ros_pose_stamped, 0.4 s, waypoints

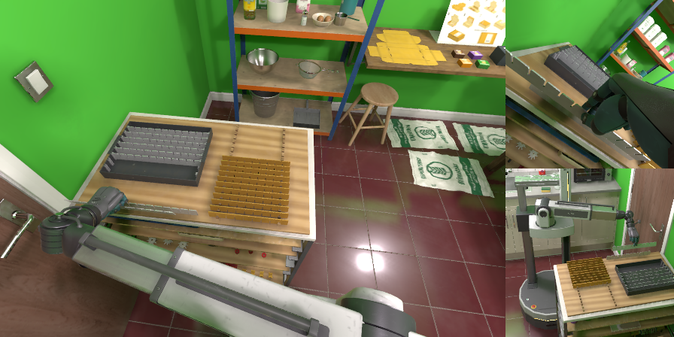R 306 671 980, 24 2 -97, 97 9 24, 0, tips 15 41 122, 23 53 121, 6 53 123, -8 28 65, -17 31 58. Base. Head 10 53. Camera 25 187 1669, 59 11 -80, 18 -98 0
pose: {position: {x: 0.3060, y: 0.6712, z: 0.9803}, orientation: {x: 0.668, y: 0.734, z: 0.089, w: 0.084}}
gripper: {position: 0.0000}
thumb: {thumb_x: 0.0149, thumb_y: 0.0406, thumb_z: 0.1217}
index: {index_x: 0.0231, index_y: 0.0533, index_z: 0.1207}
middle: {middle_x: 0.0059, middle_y: 0.0529, middle_z: 0.1230}
ring: {ring_x: -0.0076, ring_y: 0.0284, ring_z: 0.0650}
little: {little_x: -0.0168, little_y: 0.0305, little_z: 0.0575}
base: {forward: 0.0000, left: 0.0000, turn_left: 0.000}
head: {pan: 0.182, tilt: 0.933}

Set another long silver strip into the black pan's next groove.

pose: {position: {x: 0.3687, y: 0.6692, z: 1.0014}, orientation: {x: 0.670, y: 0.737, z: 0.057, w: 0.061}}
thumb: {thumb_x: 0.0165, thumb_y: 0.0556, thumb_z: 0.1150}
index: {index_x: 0.0225, index_y: 0.0473, index_z: 0.1190}
middle: {middle_x: 0.0060, middle_y: 0.0449, middle_z: 0.1193}
ring: {ring_x: -0.0079, ring_y: 0.0286, ring_z: 0.0638}
little: {little_x: -0.0161, little_y: 0.0306, little_z: 0.0579}
base: {forward: 0.0000, left: -0.0002, turn_left: 0.000}
